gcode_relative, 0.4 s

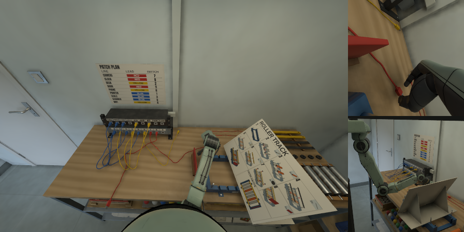R 654 -269 36, 13 -51 -85, 96 26 -1, 17, tips 19 31 148, 20 81 150, 8 53 90, -14 48 79. Base. Head 0 41. Camera 115 0 782, 75 0 -66, 0 -100 0

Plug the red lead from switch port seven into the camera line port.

G91 G1 X2.1 Y-1.6 Z-18.6 A0.0 B-0.3 C0.3 S17.1
